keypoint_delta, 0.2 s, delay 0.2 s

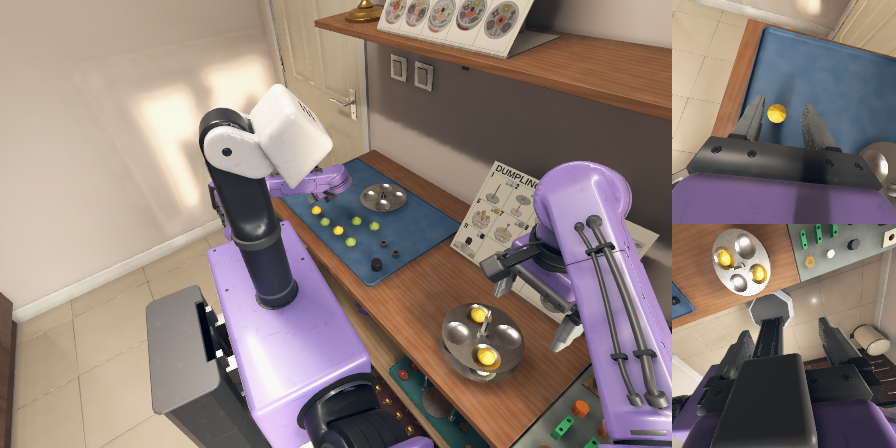R 239 465 303, 0 100 0, 43 0 -90, 94. L -148 772 1049, -42 70 57, 81 0 59, 52. Base. Camera 863, -7 66 75, 99 10 0

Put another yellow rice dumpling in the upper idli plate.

R500500500 L490516513489498499494499493 B500500500
